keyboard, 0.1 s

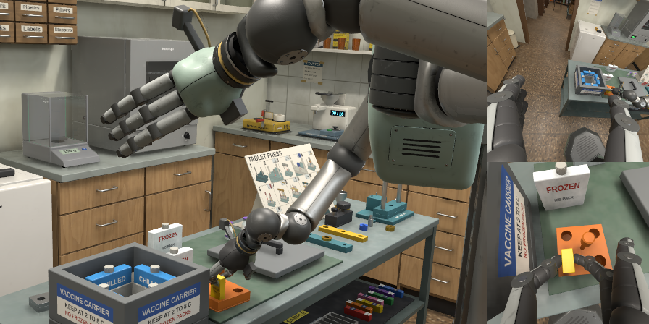R -34 590 1410, -41 77 49, 74 -4 68, 12, tips 0 -16 144, 23 85 143, 0 14 146, -23 85 143. L -97 111 784, -59 52 62, 65 -14 74, 126, tips 0 76 145, 23 -74 147, 0 -74 147, -23 -74 147. Base. Camera 678, 1 20 98, 100 -5 0

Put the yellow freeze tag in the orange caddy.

R> f2 x12
